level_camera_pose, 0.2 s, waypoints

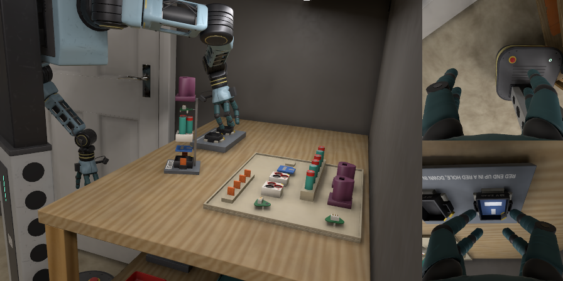R 82 304 1317, 31 94 -14, 39 1 92, 55, tips 19 -35 131, 19 36 131, -19 26 130, -19 -26 130. L -475 636 1429, 0 100 0, 64 0 -77, 112, tips 19 66 131, 19 -66 131, -19 -66 131, -19 66 131. Base. Camera 1224, 1 27 96, 100 -5 0
R520576579531594486539501592055t500500500i500500500m500500500r500500500 L381659607500600500564500423112t500500500i500500500m500500500r500500500 B500500500

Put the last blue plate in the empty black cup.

R521576579531594486539501592052t500501500i500498500m500508501r500492501
